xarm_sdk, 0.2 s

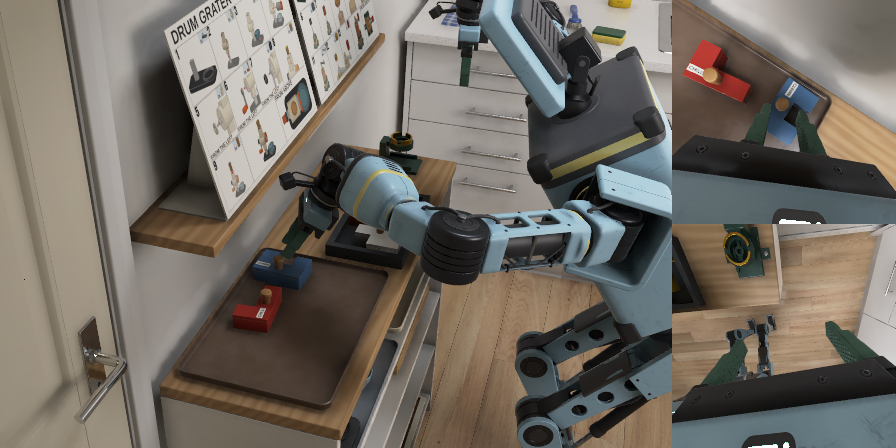R 358 -341 236, 0 0 -100, 0 -100 0, 110. L 660 246 87, 52 10 -85, 20 -98 0, 36. Base. Camera 340 1582 1010, 14 -83 -54, -98 -17 1
right.set_servo_cartesian([358.5, -341.0, 236.3, 179.9, -0.1, 0.0])
right.set_gripper_position(850)
left.set_servo_cartesian([659.6, 245.7, 86.9, 179.7, -31.7, 11.6])
left.set_gripper_position(275)
base.move(0.0, 0.0, 0.0)

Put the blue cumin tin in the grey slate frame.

right.set_servo_cartesian([358.6, -340.9, 236.4, 179.9, -0.1, 0.0])
left.set_servo_cartesian([665.9, 247.3, 75.9, 179.8, -31.7, 11.5])
base.move(0.1, 0.1, 0.0)
